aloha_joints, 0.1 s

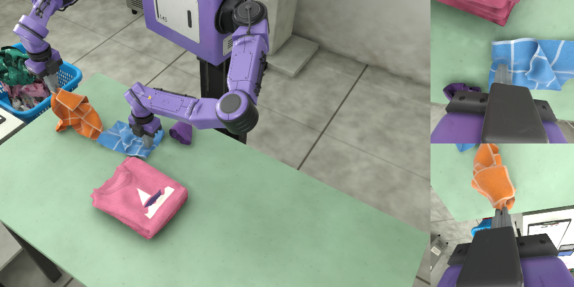R joints 65 50 118 106 -58 -127 -2, 493 -214 974, 0 0 -100, 99 15 0, 3. L joints 73 36 77 115 -86 -90 121, 374 78 814, 0 -1 -100, 20 -98 1, 0. Torso joints 781. Base. Camera 878 828 1835, -48 -43 -76, -66 75 0
[1.272, 0.634, 1.346, 2.002, -1.507, -1.564, 2.113, 0.00, 1.127, 0.869, 2.058, 1.850, -1.020, -2.221, -0.043, 0.03, 0.781, 0.000, 0.000, 0.000]

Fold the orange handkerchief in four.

[1.268, 0.633, 1.343, 1.997, -1.510, -1.562, 2.110, 0.00, 1.136, 0.876, 2.059, 1.841, -1.010, -2.226, -0.053, 0.06, 0.781, 0.000, 0.000, 0.000]
